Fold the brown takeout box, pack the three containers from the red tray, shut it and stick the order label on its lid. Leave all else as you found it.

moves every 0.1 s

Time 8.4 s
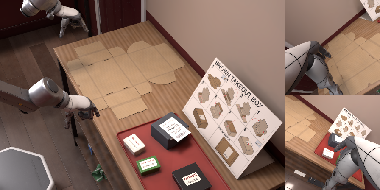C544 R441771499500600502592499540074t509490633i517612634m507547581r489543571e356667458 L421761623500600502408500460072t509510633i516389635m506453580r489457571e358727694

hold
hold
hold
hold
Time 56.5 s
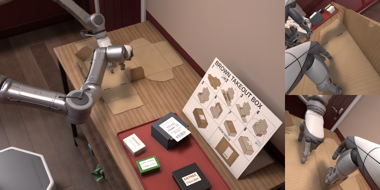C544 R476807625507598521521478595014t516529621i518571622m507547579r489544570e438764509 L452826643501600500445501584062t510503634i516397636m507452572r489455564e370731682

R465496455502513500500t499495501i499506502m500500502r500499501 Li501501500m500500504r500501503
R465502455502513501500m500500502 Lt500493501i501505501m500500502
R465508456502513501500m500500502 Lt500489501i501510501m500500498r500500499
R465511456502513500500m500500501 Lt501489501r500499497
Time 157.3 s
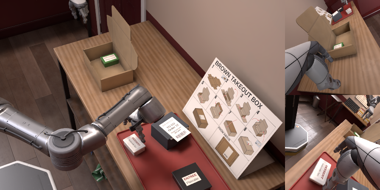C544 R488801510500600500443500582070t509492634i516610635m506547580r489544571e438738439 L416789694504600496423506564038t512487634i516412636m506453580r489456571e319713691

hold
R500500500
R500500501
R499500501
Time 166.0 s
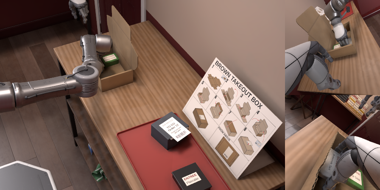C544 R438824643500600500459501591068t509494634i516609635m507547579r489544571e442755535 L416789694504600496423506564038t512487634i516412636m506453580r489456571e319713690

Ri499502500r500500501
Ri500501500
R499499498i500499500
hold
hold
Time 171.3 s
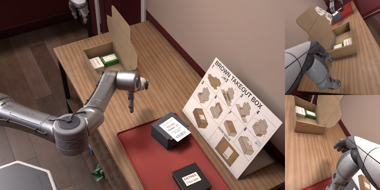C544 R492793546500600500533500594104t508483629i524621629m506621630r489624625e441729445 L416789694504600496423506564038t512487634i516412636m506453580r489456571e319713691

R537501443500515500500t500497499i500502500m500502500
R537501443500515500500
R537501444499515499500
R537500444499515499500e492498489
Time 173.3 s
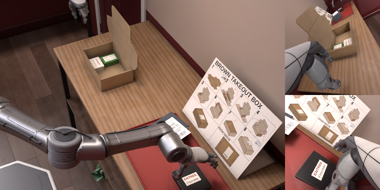C544 R545802465500600500591500542104t508480628i524623629m506623630r489624625e437735439 L416789694504600496423505564038t512487634i516412636m506453580r489456571e319713691

R499499502
R498499503
hold
hold
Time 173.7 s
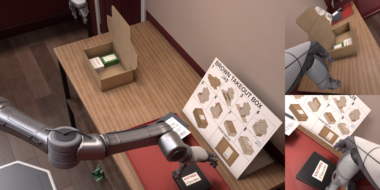C544 R545802466500600500591500542104t508480628i524623629m506623630r489624625e437735439 L416789694504600496423505564038t512487634i516412636m506453580r489456571e319713691

hold
R498519500
R498539500
R498547500
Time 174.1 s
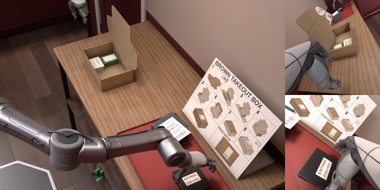C544 R545813466500600500590500543104t508480628i524623629m506623630r489624625e438739440 L416789694504600496423506564038t512487634i516412636m506453580r489456571e319713691

R499538499t500503501i500497501m500498501r500498501
R498527500t501507503i500494503m500495503r500495503
R498518500t501506503m500495503
R498509500i500497503m500495503r500496503
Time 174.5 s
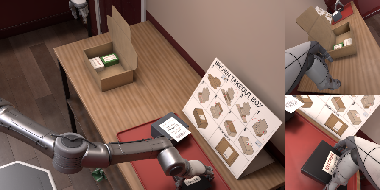C544 R545824466500600500591500542104t508486630i524617632m506618633r489619628e439746442 L416789694504600496423505564038t512487634i516412636m506453580r489456571e319713691

Rt499500500i500501500m500499500r500497502e503502506
Rt500507501i500496501m500497500r500494503
Rt500514503i500491502m500496500
Rt500520504i500489503m500494502r500496502
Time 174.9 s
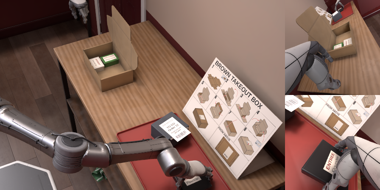C544 R545824466500600500591500542104t509490631i525615633m506615633r489614631e439746442 L416789694504600496423505564038t512487634i516412636m506453580r489456571e319713691

Rt499516503i500490503
Rt499515503m500497501r500496501
Rt499516503i499487504m500496501
Rt499516503
Rt499517503
Rt499518503
Rt499519503i499488503m500498500r500498500
R499497500t499519503
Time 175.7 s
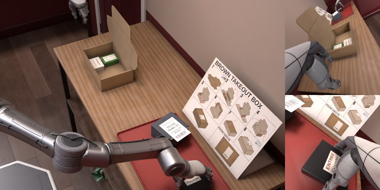C544 R545824466500600500591500542104t509490632i525615633m506611635r489612631e439746442 L416789694504600496423505564038t512487634i516412636m506453580r489456571e319713691

R499486500t499518502
R499470500500499499500t499518502r500497501
R498449500500496499500t499518502r500496501
R496435502500493500500t499516502m501495501e499472497
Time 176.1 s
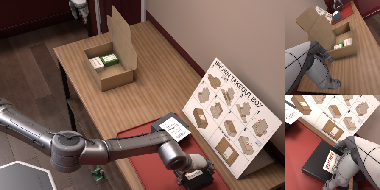C544 R545810466500600500589500546104t509493633i525616633m506613634r489614631e438741440 L417789694504600496423505564038t512487634i516412636m506453580r489456571e319713691

R489435512500487500500t498515502i498486504r500496501e499472497
R482445526500483500500t498515502e496477496
R472466542500481500500t498516502e495484494
R465485552501482500500t498516502
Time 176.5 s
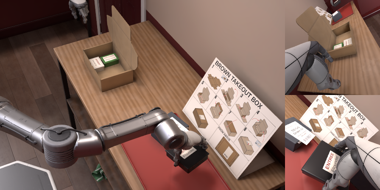C544 R539793475501600499578500562104t509491633i525616633m506612635r489614631e435730436 L416789694504600496423505564038t512487634i516412636m506453580r489456571e319713691

R460496557501483501500t498516502
R459498558501483501500t498516502
R460498559500483501500t498516502e502498504
R460498558500484500500t498516502e505498507
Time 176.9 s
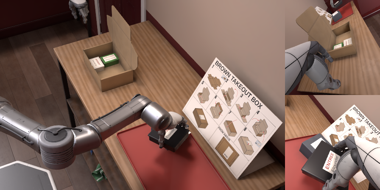C544 R521792501501600499559501581104t509492633i525616633m506612635r489614631e433728434 L416789694504600496423505564038t512487634i516412636m506453580r489456571e319713691

R460497559501484500500t498516502e509501511
R460498558501483501500t498515502e510501514
R460498558501483501500t498515502
R460499559501483501500t498515502m501496500
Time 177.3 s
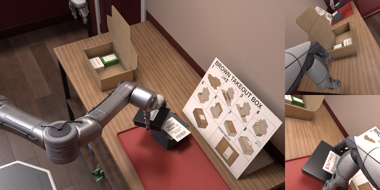C544 R506792525500600499539500592104t509491633i525616633m506612635r489614631e436728438 L416789694504600496423505564038t512487634i516412636m506453580r489456571e319713691

R460499558501484500500t498516502
R460498558501484500500t497516502e516507526
R460498557500484501500t497515502r501495501e518505532
R460498557500483501500t497515502e518505535
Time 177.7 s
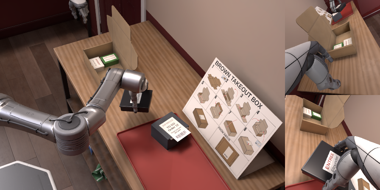C544 R492792546500600499520501598104t509491633i525616633m506612635r489614631e442730447 L416789694504600496423505564038t512487634i516412636m506453580r489456571e319713691

R461498557501483500500t497515502e518506539
R461499556501484500500t497516502r500494502e517508541
R463499557501484500500t497516502e516508545
R465499558501484500500t497516502
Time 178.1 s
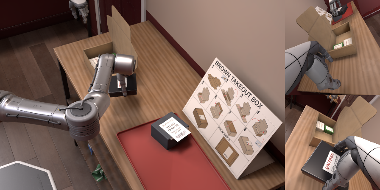C544 R475792573500600500493500600104t509491633i525615633m507612635r489613631e449732463 L416789694504600496423505564038t512487634i516412636m506453580r489456571e319713691

R469501560500484500500t497516502r500495501
R472502562500484500500t497516502
R475503564501484500500t497516502e506510567
R477504563501484500500t497515502
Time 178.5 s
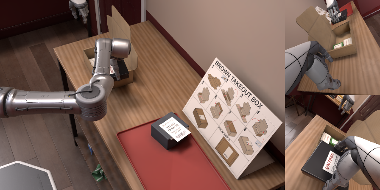C544 R464794599500600499470501595104t509491633i525615633m507612635r489613631e453736488 L416789694504600496423505564038t512487634i516412636m506453580r489456571e319713691

R480503564501486500500t497515502
R483505562501489500500t497515502
R489504552501494500500t497515502
R494504537t497515502e489504546
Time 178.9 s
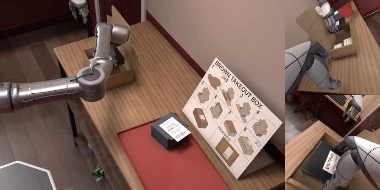C544 R458797624499600499457500590104t509491633i525615633m507612635r489613631e451741515 L416789695504600496423506564038t512487634i516412636m506453580r489456571e319713691

R499501518501500499500t497515502
Rt497515502
R500497498t497515502
Rt497515502
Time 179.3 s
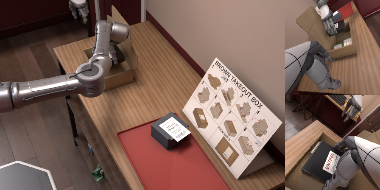C544 R459797627500600500457500590104t509491633i525615633m507612635r489613631e449740520 L416789694504600496423506564038t512487634i516412636m506453580r489456571e318713690

Rt497515502
Rt497515502
R500498497t497515502r501494501
Rt497515502
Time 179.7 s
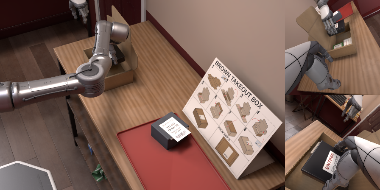C544 R459797627500600500457500591104t509491633i525615633m507612635r489613631e449741520 L416789694504600496423506564038t512487634i516412636m506453580r489456571e318713690

Rt497515502
Rt497515502
Rt497515502
Rt497515502
R500508498t497515502
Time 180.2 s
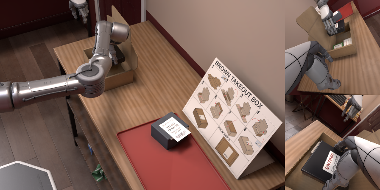C544 R459797627500600500457500591104t509491633i525615633m507612635r489613631e449741520 L416789694504600496423506564038t512487634i516412636m506453580r489456571e319713690

R503527497t497515502
R505542496500499500500t497515502
R506547496t497515502
R504541497t497515502e494524509
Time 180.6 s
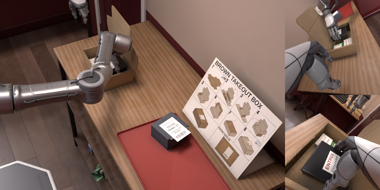C544 R461812626500600500457500590104t509491633i525615633m507612635r489613631e448750521 L416789694504600496423506564038t512487634i516412636m506453580r489456571e319713690

R502532497t497515502r500494502
R501521497t497515502
R500514498t497515502
R501508498t498507501i499493502m500498500r500497501
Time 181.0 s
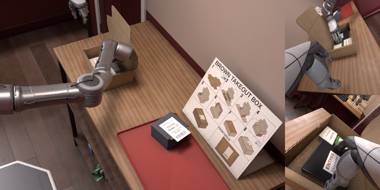C544 R462823625500600500457500590104t509491633i524615633m507612635r489613632e447756523 L416789694504600496423506564038t512487634i516412636m506453580r489456571e318713691

Rt500501500i501500500m499500500r500500499
Rt500499500m500501500r500501499
Ri500499500m500501500
Rt500499500i500499500m500501500r500501500
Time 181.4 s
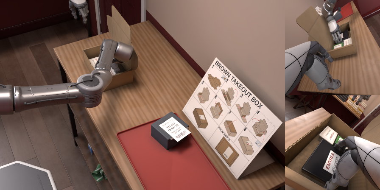C544 R462824625500600500457500590104t509488632i525617632m507613635r489614631e446757523 L416789694504600496423506564038t512487634i516412636m506453580r489456571e319713691

R499501498i500500499m500502500r500501499
Rt500497499i500504497m500505498r500505497
Rt499493497i500507495m500506497r500506497
Rt499493496r500504498
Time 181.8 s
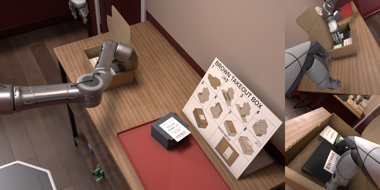C544 R462824626500600500457500590104t508486631i525622628m507618632r489619628e446757523 L416789694504600496423506564038t512487634i516412636m506453580r489456571e319713691

Ri500502499m500502499r500501500
Ri500499502
Ri500497503
Rt499496498i500497502
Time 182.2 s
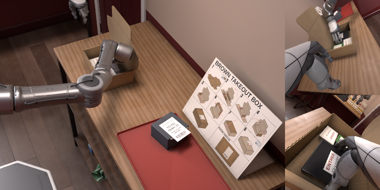C544 R462824625500600500457500590104t508484629i525623629m507619632r489620628e446757523 L416789694504600496423506564038t512487634i516412636m506453580r489456571e319713691

Ri500497502
R499498499i500497501
Ri500498501
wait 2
Rt500497500
hold
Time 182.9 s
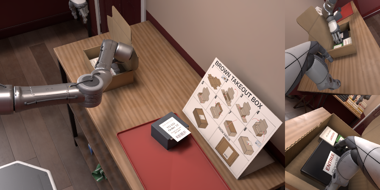C544 R462824626500600500457500590104t508483629i525619631m507619632r489620628e446757523 L416789694504600496423506564038t512487634i516412636m506453580r489456571e319713691

R499498498t500498500
hold
hold
Rt500499499
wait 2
Lt499503500i501496500m500500504r500500501
Rt500499500 Lt498510501i503488501m499499521r499502514
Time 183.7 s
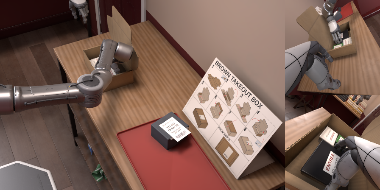C544 R462824626500600500457500590104t508483629i525619631m507619632r489620628e446757523 L416789694504600496423506564038t512487634i516412636m506453580r489456571e319713691

Lt497517500i506481500m499477544r498492540
Lt497519499i506482499m500442548r497452557
Lt498513498i505489498m501440530r498433543
Rt500498499 Lt499507499i503495499m501459509r500443517
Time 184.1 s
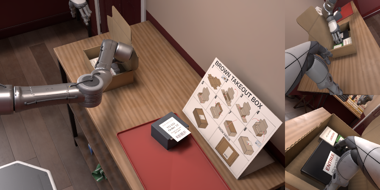C544 R462824626500600500457500590104t508483629i525619631m507619632r489620628e446757523 L416789694504600496423506564095t509508634i523389635m506404635r486416632e319713691

Lm501483500r503473500
Lm500494500r502490498
R499498498t500498499 L500496498500498499500t501496501i500501500m500503500r501500499
R499495498t500497499 L503486495499490497500t501493501i500505501m500508500r500505500
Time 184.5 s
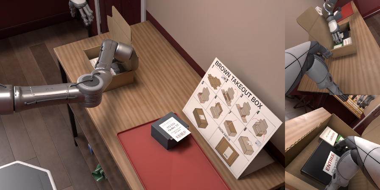C544 R462824626500600500457500590104t508483629i525619631m507619632r489620628e446757523 L416789694504600496423506564103t509510633i525388635m506387635r489388631e318713691

R499490498 L507475491498482495500t502490501i500508501m500511500r500509500
R499482498 L509468489498477493500t502490500i500509500m500511500r500510500
R499474498 L509467488498476493500t502490500i500510500m500511500r500511500
R498466498t500497499e503481501 L509468488498476493500t502491500i500509499m500510500r500511500
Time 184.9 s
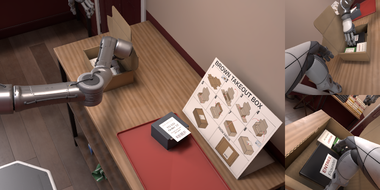C544 R462818626500600500457500590104t508483629i525619631m507619632r489620628e447753522 L420778691514599496409514538079t511496634i524400636m506403635r489401631e310707689

R496461497500501500500t500499500i500499501m500498501r500497501e504477497 L510468488498476493500t502490500i500509500m500510500r500511500
R496462487503509500500t500505503i500495503m500495503r500494503e510477476 L510468488498476493500t502490500i500510500m500511500r500511500
R496467475506517501500t501509505r500494503 L509470488498477493500t502490500i500510500m500511500r500511500e499474490
R496469466507521501500t501507503i500493503m500495502r500495502 L506479490498485495500t502490500i500511500m500511500r500511500e502483493
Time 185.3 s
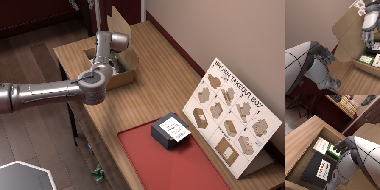C544 R460803621501600504468497595104t508486631i525615634m507615634r489615631e451743511 L425766687524597500403524505053t513484634i524413636m506416635r489415631e306697686

R495469465508521502500t501506502i500494502m500495501r500495501 Lt502491500i500511500m500511500r500511500
R494470468508521502500t501505501m500495500r500496500 Lt501491500i500511500m500505500r500505500
R494471470507522502500t500501500m500499500 L499500501t501492500i500506500m500505500r500505500
R494471469507522502500t500504501i500497501m500499500 Lt500497500i500505500r500503500
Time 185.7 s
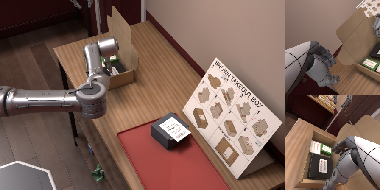C544 R459791609502599514498486599101t509493634i525609636m507610635r489609631e453737489 L426764686526597500403526500031t515473634i524425636m506426636r489425631e306695685

R494473469507520502500t499496499i500499500m500499500 Li500501500m500501500
R497482479505513501500t500500501 Lt500493499i500506499m500503499
R499493491t500501500 Lt500499500i500501500m500501500
Lt500497499i500503499
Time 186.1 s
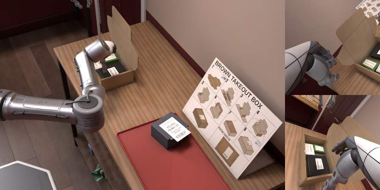C544 R457783600504598521517479596100t509492634i525608636m507609635r489609631e452738477 L426763686526597500403526500023t515469634i524430635m506429635r489427631e306695685

Lt500502500i500499500
hold
Lt500501501
hold
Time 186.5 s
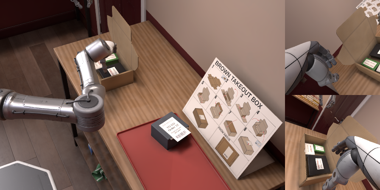C544 R457783601504598520517479596099t509494634i525608636m507609635r489609631e452738477 L426764686526597500403526500025t515470634i525429635m506429635r489427631e306695685

R499500498 L499498496
hold
hold
L500498498
hold
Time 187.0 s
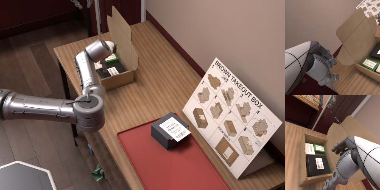C544 R457784601504598520517479596099t509494634i525608636m507609635r489609631e452738477 L426763686526597500403526500025t515470634i525429635m506429635r489427631e306695685

B498499500
B489494500
B475487500
B463481500
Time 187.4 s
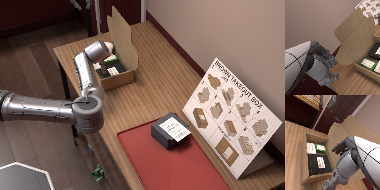C544 R455785598503598520517480597099t509494634i525608636m507609635r489609631e449738473 L424765683525597499403525500025t515470634i524429635m506429635r489427631e303695681

B459479499
B463481499
B475487500
hold
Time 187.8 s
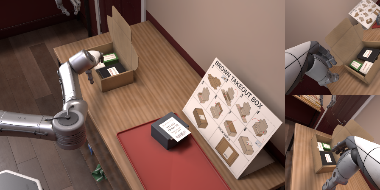C544 R443782582504598521517479596099t509494634i525608636m507609635r489609631e439738460 L411762667526596500404526500025t515470634i524429635m506429635r489428631e293695668

hold
hold
hold
hold
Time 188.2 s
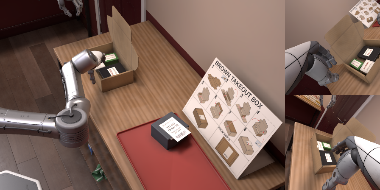C544 R445784585503598520517480596099t509494634i525608636m507609635r489609631e439738460 L414764670525597499403525500025t515470634i524429635m506429635r489428631e293695668

hold
hold
hold
hold
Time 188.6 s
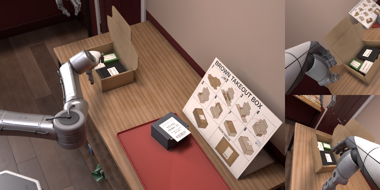C544 R444784583504598520517479596099t509494634i525608636m507609635r489609631e439738460 L413763668526597500403526500025t515470634i524429635m506429635r489428631e293695668

L499499499
hold
L500496496500500499500
L505494494500501497500
